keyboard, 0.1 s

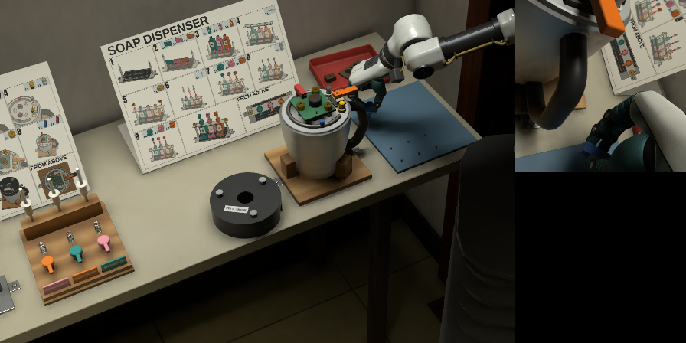R 158 1276 1496, 8 100 2, -96 7 27, 7, tips 15 35 124, 24 56 126, 6 58 125, -10 42 56, -22 42 51. Base. Camera 2150, -5 70 71, 100 7 0

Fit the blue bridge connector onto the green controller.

> a8 r21 s2 i1 q2 l2 x7
